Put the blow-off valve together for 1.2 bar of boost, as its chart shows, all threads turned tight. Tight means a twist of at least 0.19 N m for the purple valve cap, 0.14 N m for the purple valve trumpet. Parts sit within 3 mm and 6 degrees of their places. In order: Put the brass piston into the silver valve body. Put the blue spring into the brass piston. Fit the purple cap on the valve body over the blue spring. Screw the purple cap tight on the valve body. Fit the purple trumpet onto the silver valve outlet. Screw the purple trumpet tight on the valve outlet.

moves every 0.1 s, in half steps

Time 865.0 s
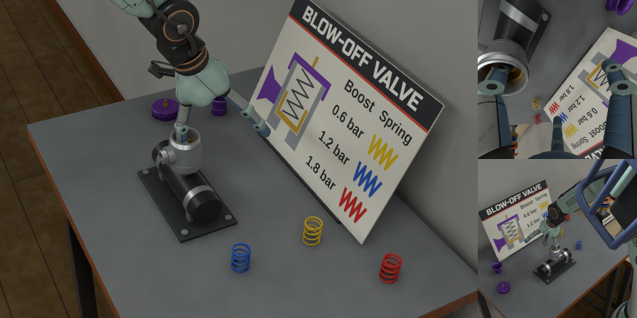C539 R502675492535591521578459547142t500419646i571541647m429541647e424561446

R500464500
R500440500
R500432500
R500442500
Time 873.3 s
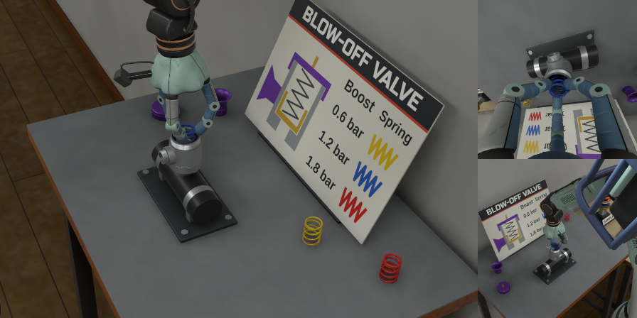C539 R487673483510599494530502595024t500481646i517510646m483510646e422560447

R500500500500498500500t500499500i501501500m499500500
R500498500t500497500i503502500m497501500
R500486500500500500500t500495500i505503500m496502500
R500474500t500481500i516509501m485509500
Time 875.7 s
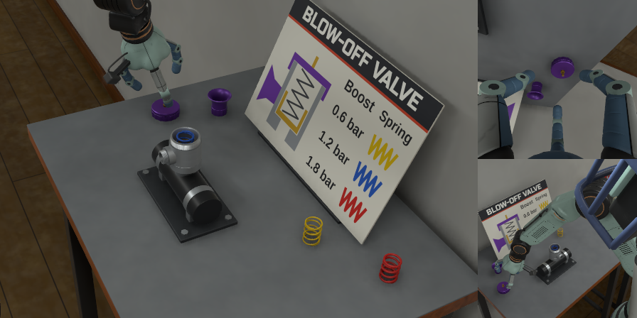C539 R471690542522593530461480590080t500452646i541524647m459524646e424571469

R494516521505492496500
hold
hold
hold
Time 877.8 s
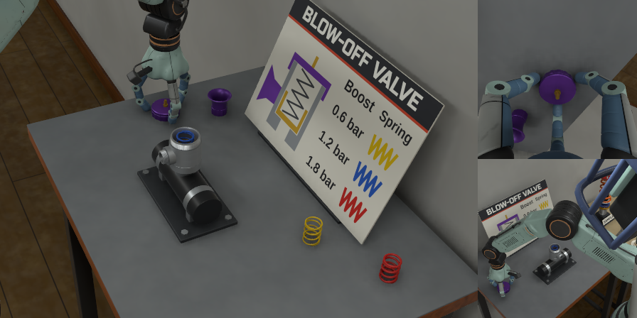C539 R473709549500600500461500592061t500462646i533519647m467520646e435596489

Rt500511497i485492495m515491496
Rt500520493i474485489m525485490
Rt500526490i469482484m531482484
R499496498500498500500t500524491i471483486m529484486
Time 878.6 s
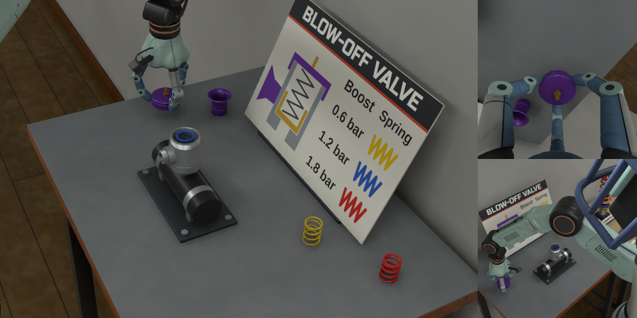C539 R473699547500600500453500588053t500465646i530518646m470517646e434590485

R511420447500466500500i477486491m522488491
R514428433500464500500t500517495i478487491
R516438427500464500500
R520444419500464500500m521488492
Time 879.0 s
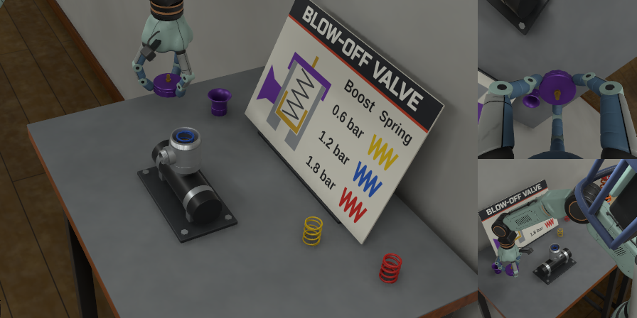C539 R476685536500600501434500575054t500465646i530517646m471517646e431577473

R520452413498464501500m521489492
R520458411498464501500t500517495i478488492
R519464409498464501500m520489492
R519468409498464501500
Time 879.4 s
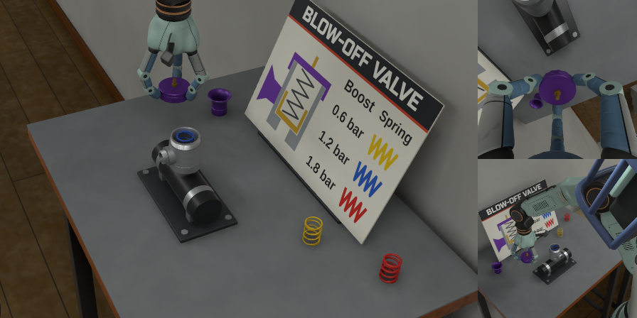C539 R480675517500600501416500554054t500465646i530518646m471517646e428567460

R520472406500464500500
R520476406500464500500t500516495i479488492
R520482406498464501500t500515495i480488492m519490493
R519488415498468501500
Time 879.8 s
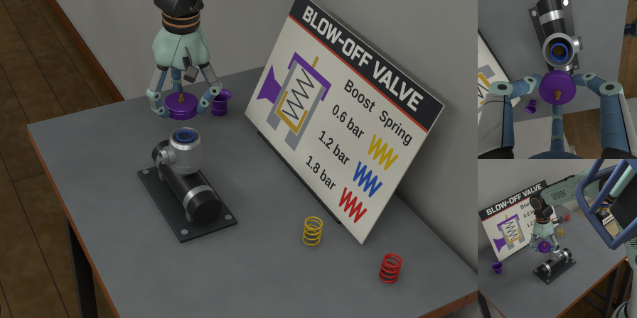C539 R485668494500600501404500526054t500465646i531518646m471517646e424562449

R514498435498476501500
R510506455499482498500
R506506477499490498500i479488492
hold
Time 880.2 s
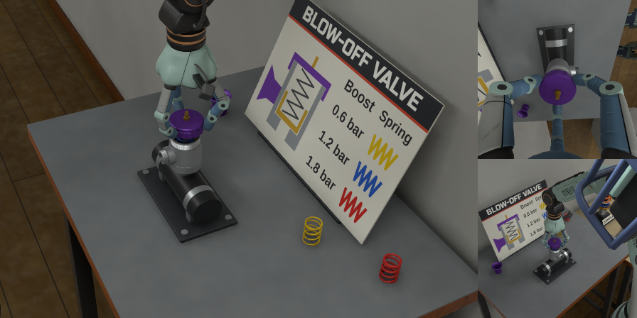C539 R487669483500600501401500513054t500465646i531517646m471517646e423560445

R500500500498500501500
hold
hold
R498508501
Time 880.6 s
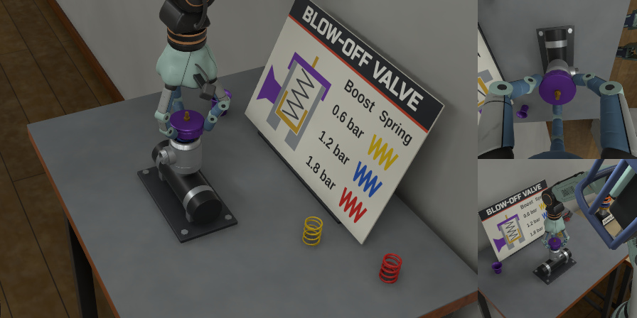C539 R487669483500600500401500513054t500465646i531517646m471517646e424560445

R496518501498500501500
R498520501
R501518502
R500516500
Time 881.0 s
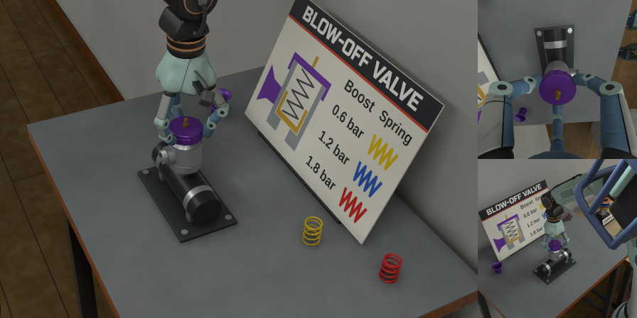C539 R487672483500600499401500513054t500465646i531517646m471517646e425561447

R500514500500508500500
R500508500500546500500
R500502500500586500500
R500502500500608500500
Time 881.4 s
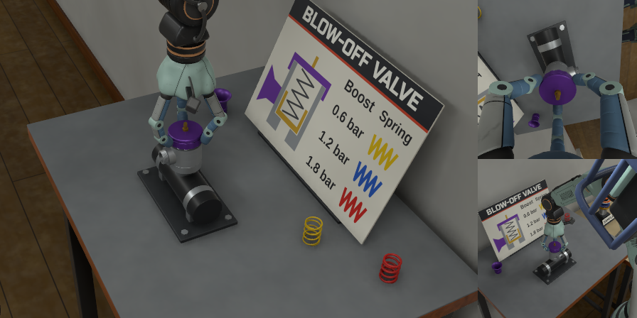C539 R487675483499600500410500544054t500465646i531517646m471518646e426562447

R500502500499612498500
R500502500498612499500t500516495m519488492
R498502501498610501500
R498502501500612500500
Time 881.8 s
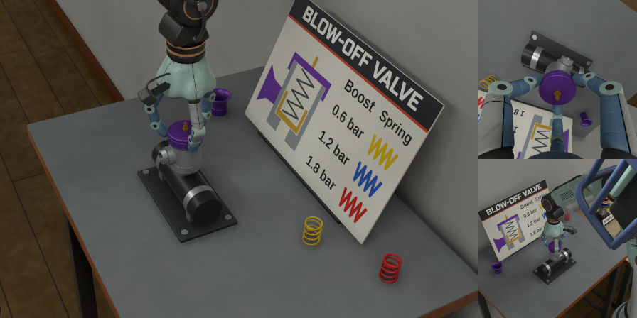C539 R487675483500600499463501593054t500465646i531517646m471517646e426562447

R498502501500610500500
R498502501500612500500
R498502501500612500500
R498502501498612501500
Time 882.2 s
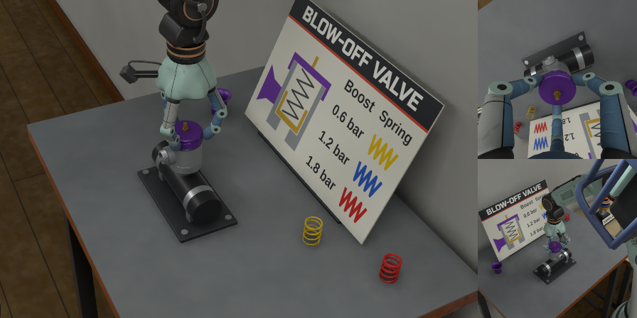C539 R487675483500600500552500585054t500465646i530517646m470517646e426562447

R499502502498612501500
R499502502499610498500
R499502502499610498500
R499502502500610500500i479488492m521490492
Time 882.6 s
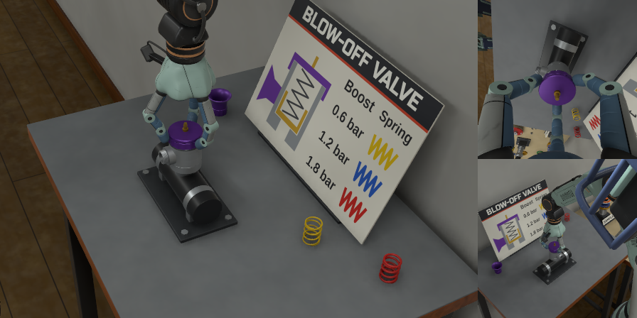C539 R487675483500600499596500529054t500465646i530518646m470517646e426562447

R499502502500612500500
R499502502500612500500
R499500502498612501500
R501500502498610501500
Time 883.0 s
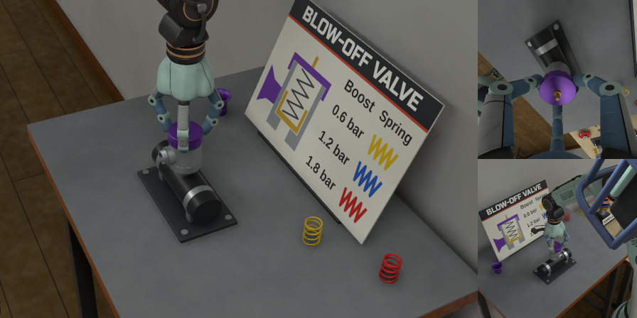C539 R487675483499600499580500440054t500465646i530518646m470518646e426562447

R501502502499610498500
R501500502499610498500
R501500502498612499500
R501502502498612501500
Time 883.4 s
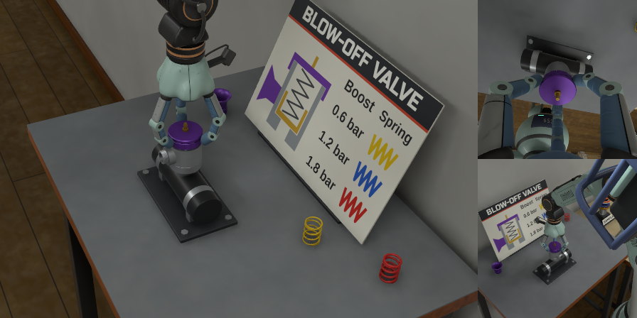C539 R487675483500600499510499401054t500465646i530518646m470518646e426562447

R501500502500612500500
R501500502499612498500t500514496i480488492m520489492
R501500502498604499500
R501500502500564500500
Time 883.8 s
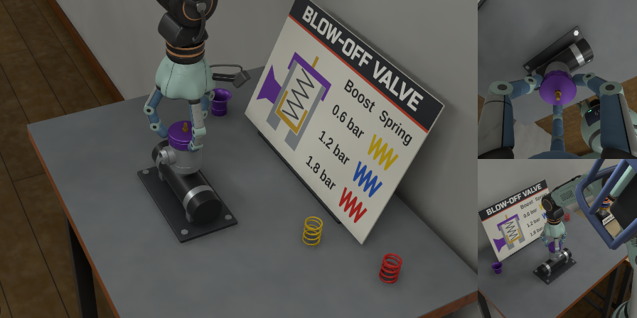C539 R487675483500600499435499424054t500466646i531518646m471518646e426562447

R500500500500524500500
R500500500i478487492m519488493
hold
Rt500511497i483491494m515491495
Rt500504499i494497499m505497499
Rt500499500i501500500m499501500
Rt500497500i503501500m497502500
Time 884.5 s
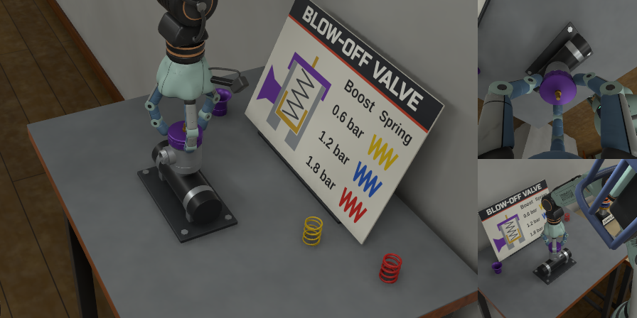C539 R487675483500600499427500432056t500465646i532519646m470519646e426562447

R500502500500490500500t500495500i504502500m496502500
R500502500501452502500t500493500i505503500m494503500
R500500500501412502500m495502500
R500500500500392500500i502501500
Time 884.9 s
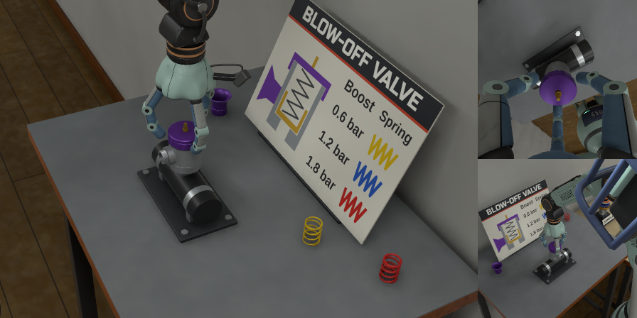C539 R487675483499600499446499416067t500459646i536521646m465521646e426562447

R500500500502388499500
R500500500502390501500t500500501
R500500500501390502500
R500500500500388500500
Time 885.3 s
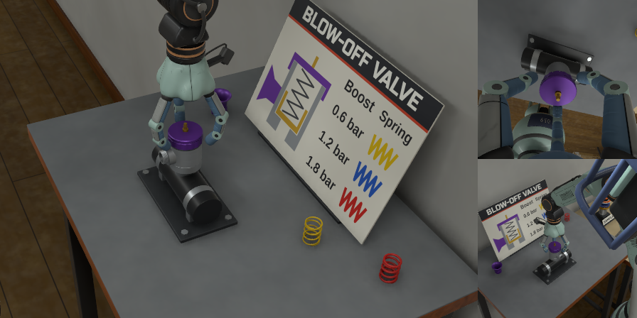C539 R487675483499600499536500407070t500457647i537521646m463522646e426562447

R500500500500388500500
R500500500501390502500
R500500500501390502500
R502500499502388501500
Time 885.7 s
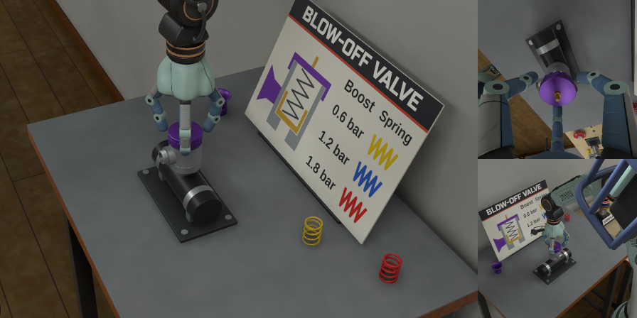C539 R487675483500600499589500454070t500457647i537521646m463522646e426562447

R500500500502388501500
R500500500500390500500
R500500500500388500500
R500500500501390502500
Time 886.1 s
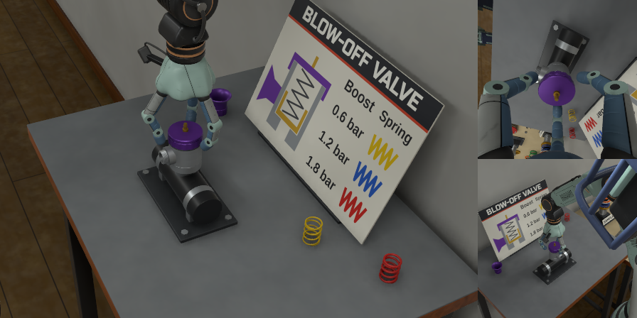C539 R487675483500600499589500545070t500457647i537521646m463522646e426562447

R500500500501390502500
R500500500501388502500
R500500500502388499500
R500500500502388499500
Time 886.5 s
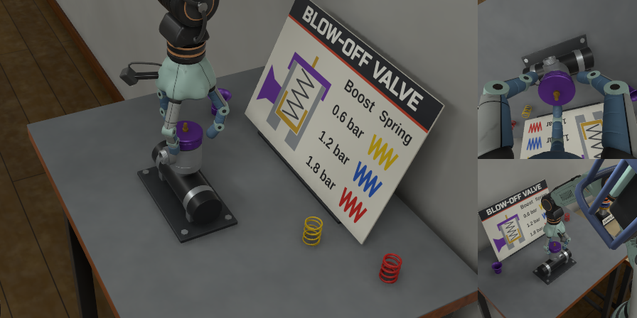C539 R487675483500600500527500596070t500457647i537521646m463522646e426562447

R500500500500388500500
R500500500501390502500
R500500500501390502500
R500500500500388500500
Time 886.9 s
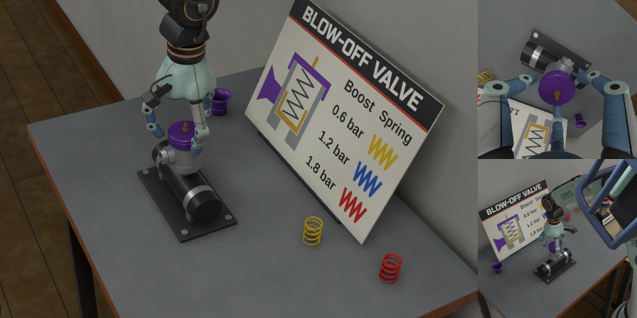C539 R487675483499600500455500590070t500457647i537521646m463522646e426562447

R500500500502390499500
R500500500502390501500
R500500500500388500500
R500500500500388500500
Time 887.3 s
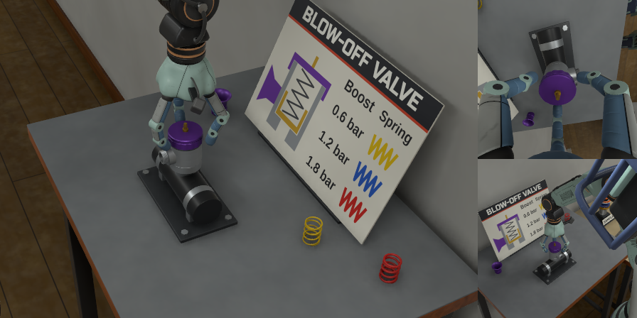C539 R487675483500600499401500517070t500457647i537521646m463522646e426562447

R500500500500396500500
R500500500500436500500
R500500500500476500500
hold
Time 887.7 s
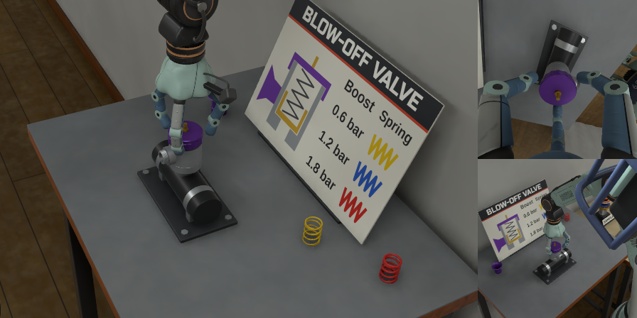C539 R487675483500600499406499467070t500457647i537521646m463522646e426562447

hold
Rt500505500i496498501m504498501
hold
Rt500505500i496498500m504497500
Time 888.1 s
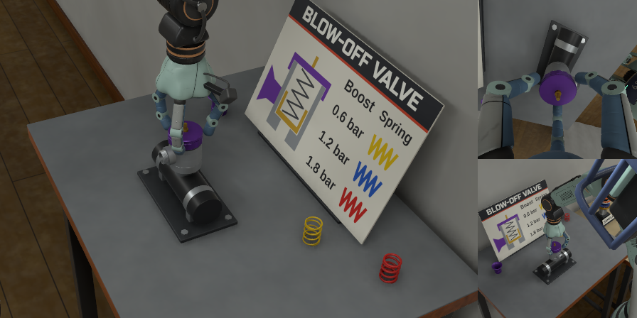C539 R487675483500600499406499467064t500461647i535520647m465521647e426562447

Rt500505500i495497500m504497500
Rt500501500i498499500m502499500
R500500500500506500500t500508498i489494497m511494497
R500500500500544500500t500517494i478487491m521488492
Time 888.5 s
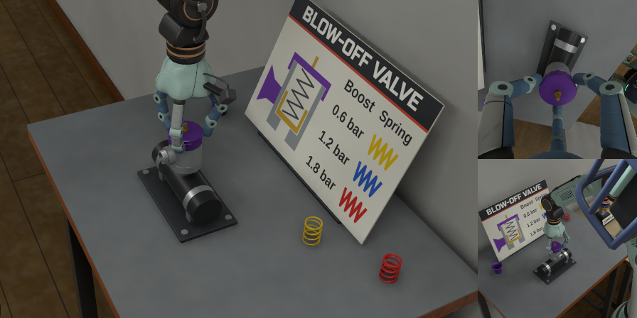C539 R487675483500600499404499473056t500465646i532518647m470518646e426562447

R500500500500588500500t500522492i472484487m526485488
R500500500500608500500t500519494i475487490m522486491
R500498500500612500500t500516495i477489491m520487492
R499498502499610498500t500515495i479490492m518488493
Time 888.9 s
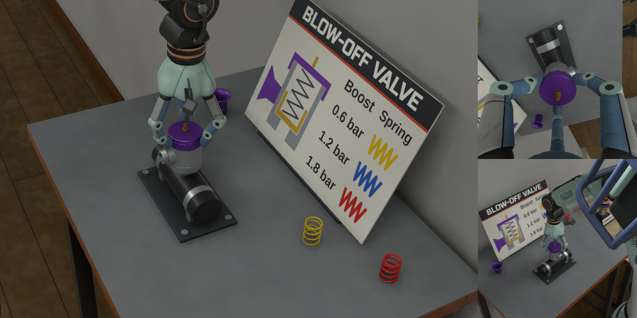C539 R487675483499600500413500550054t500465646i531517646m470517646e426562447

R499500502498612499500t500514496i480490493m517489494
R499498502498612501500i481490493
R501498502500610500500t500514496i481491494m516490494
R500500500499612498500i482492494
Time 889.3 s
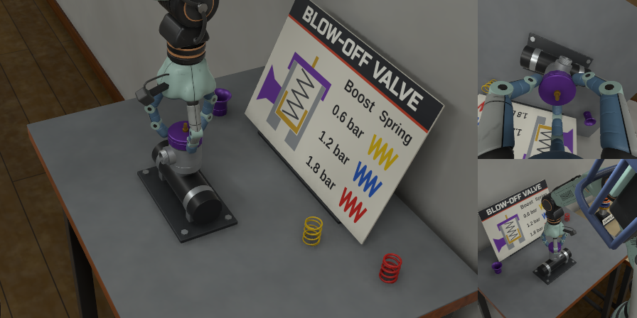C539 R487675483500600500478500598054t500465646i531517646m470517646e426562447

R500500500499612498500t500514496m515491495
R501500502500612500500
R501500502500612500500i483492494
R501500502498612501500t500513496m515492495
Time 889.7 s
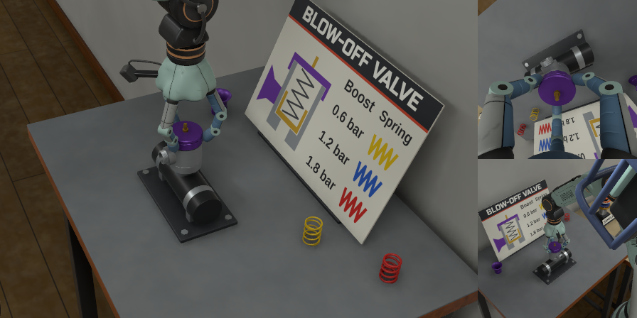C539 R487675483500600500549500587054t500465646i531517646m470517646e426562447

R501500502498612501500
R501500502500612500500i484492495
R500498500499612498500
R500498500499610498500
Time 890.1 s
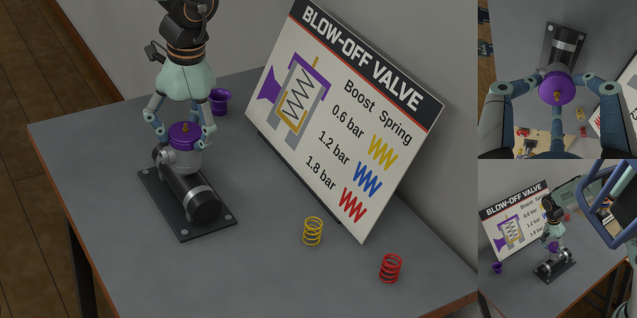C539 R487675483500600499599500512054t500465646i530517646m469517646e426562447

R499500502500612500500
R501500502500614500500
R501500502498612501500t500513496m517491494
R501500502498612501500
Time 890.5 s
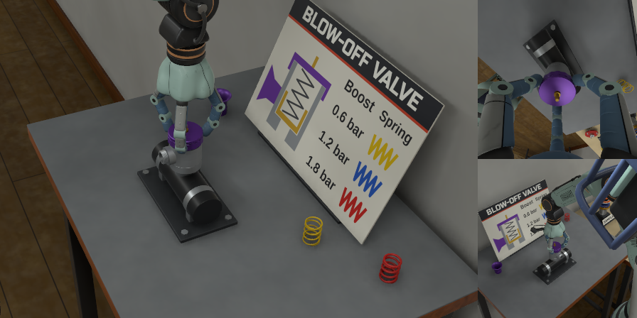C539 R487675483499600499581500442054t500465646i530518646m469517646e426562447

R501500502499612498500
R500498500499610498500
R500498500500612500500
R501500502500612500500
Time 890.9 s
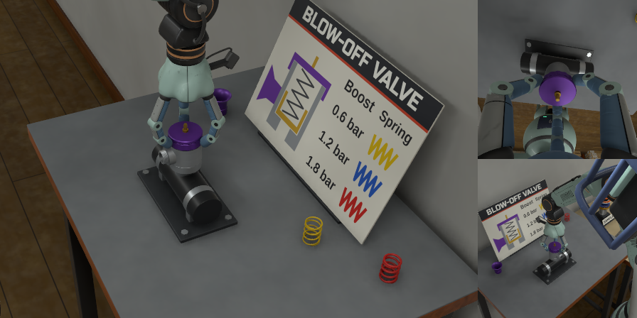C539 R487675483500600500511500401054t500465646i530518646m469518646e426562447

R501500502498612501500
R500500500498610501500
R500500500499604498500
R498498501499566498500
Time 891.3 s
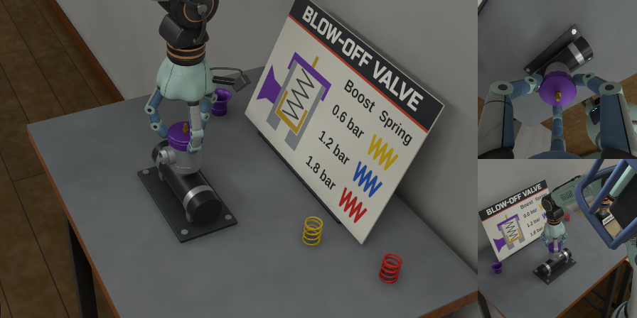C539 R487675483500600500431500428054t500466646i531518646m470518646e426562447

hold
R501500502
hold
Rt500509498i487493496m512492496
Rt500503499i495497499m504497499
Rt500499500i501500500m499500500
Rt500497500i503501500m497502500
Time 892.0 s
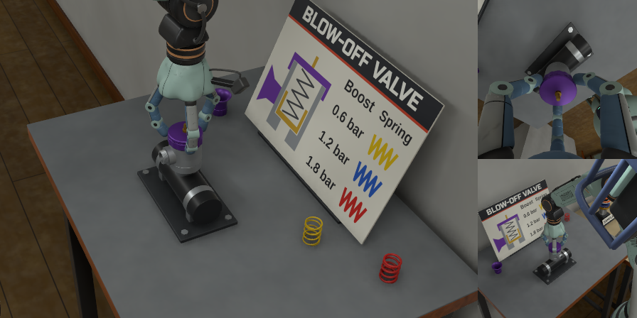C539 R487675483500600499428499431057t500465646i532518647m469518646e426562447

R500500500500492500500t500495500i504502500m496502500
R500500500501454502500t500493500i505503500m494503500
R500500500501412502500m496502500
R500500500502392499500i502501500
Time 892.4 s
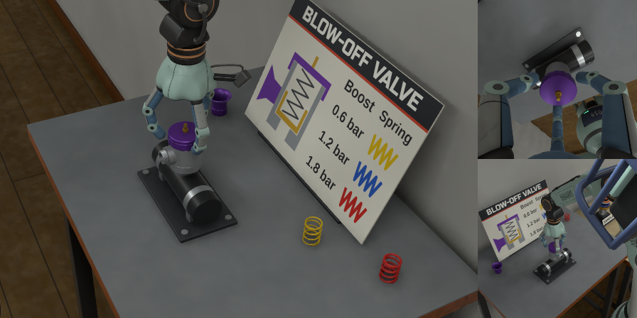C539 R487675483499600499455499411069t500458646i537521647m464521646e426562447

R500500500502390499500
R499500498501388502500
R500500500501388502500
R500500500500390500500
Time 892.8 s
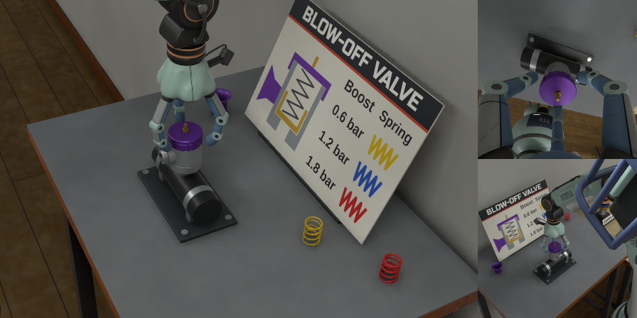C539 R487675483499600499536500407070t500457646i537521647m463521646e426562447

R500500500502390499500
R500500500502388501500
R500500500501388502500
R500500500500390500500
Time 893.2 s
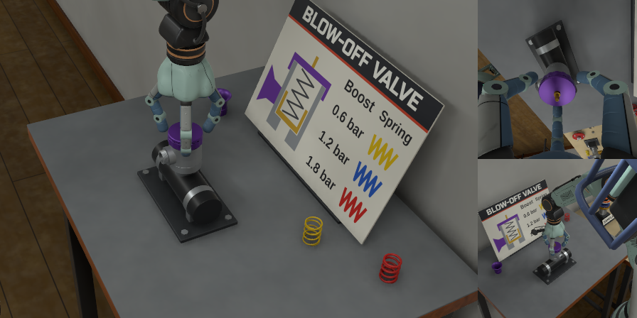C539 R487675483499600500594500465070t500457646i537521647m463521646e426562447

R500500500500390500500
R500500500501390502500
R500500500501388502500
R500500500501388502500
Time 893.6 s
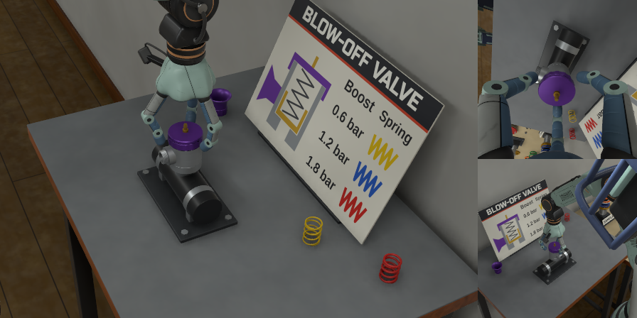C539 R487675483499600499589501545070t500457646i537521647m463521646e426562447

R500500500502390499500
R500500500502388499500
R500500500501388502500
R500500500501390502500
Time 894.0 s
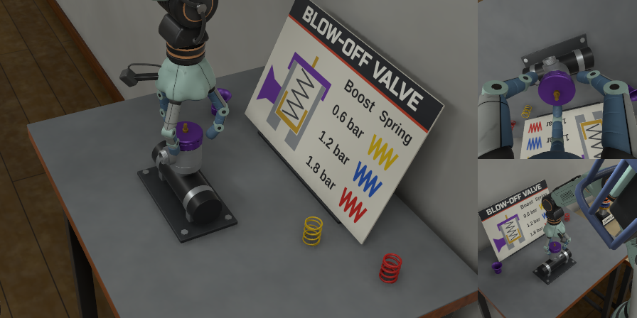C539 R487675483499600500526501596070t500457646i537521647m463521646e426562447

R500500500500390500500
R500500500500388500500
R500500500500388500500
R500500500502390501500
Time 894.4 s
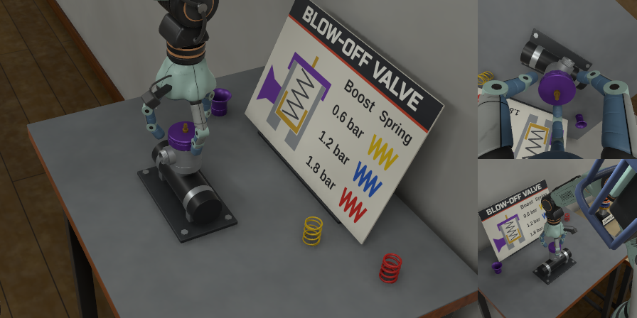C539 R487675483500600499447501585070t500457646i537521647m463521646e426562447

R500500500502388501500
R500500500500390500500
R500500500500390500500
R500500500500388500500
